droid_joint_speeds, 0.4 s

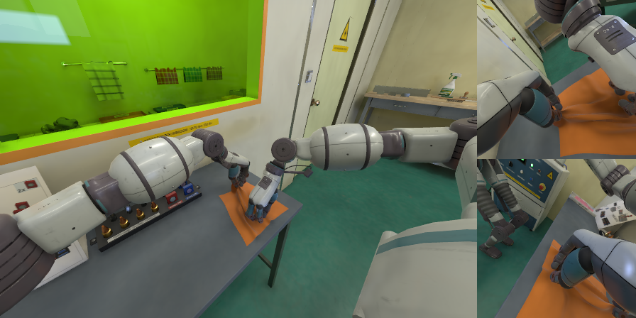R joints 98 94 -79 124 119 -60 -72, 461 -380 20, 1 0 -100, 1 100 0, 5, tips 22 44 153, 30 69 154, 6 71 154. L joints 113 -4 -85 80 83 -57 -7, 619 -409 61, 0 0 -100, 0 100 0, 0, tips 21 -49 152, 30 -67 154, 6 -66 153. Torso joints 335. Base. Head -42 32. Camera 230 -60 507, 63 -57 -53, -67 -74 0

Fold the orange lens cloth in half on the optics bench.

[-0.01, 0.00, 0.00, 0.00, 0.00, 0.01, -0.01, 0.99, -0.002, -0.021, 0.009, -0.001, 0.012, 0.006, 0.000, 0.003, 0.003, 0.00, 0.00, 0.00, 0.00, 0.00, 0.00, 0.00, 1.00, 0.000, 0.000, 0.000, 0.000, 0.000, 0.000, 0.000, 0.000, 0.000, 0.000, 0.000, 0.000, 0.000, 0.00, 0.00]
